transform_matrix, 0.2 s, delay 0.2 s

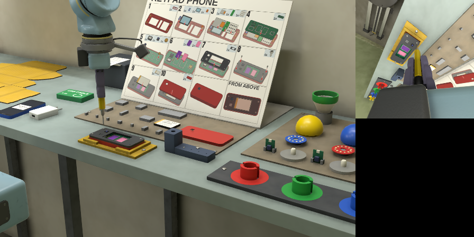R 427 -64 105, -1 0 -100, 67 74 -1, 12. Base. Camera -332 -830 421, 76 56 -34, 59 -81 -2
matrix: -0.741 0.671 -0.013 0.427 0.671 0.741 -0.004 -0.064 0.007 -0.012 -1.000 0.105; gripper: 0.012
base: 0.000 0.000 0.000

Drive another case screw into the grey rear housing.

matrix: -0.740 0.673 -0.012 0.428 0.673 0.740 -0.004 -0.064 0.006 -0.012 -1.000 0.098; gripper: 0.000
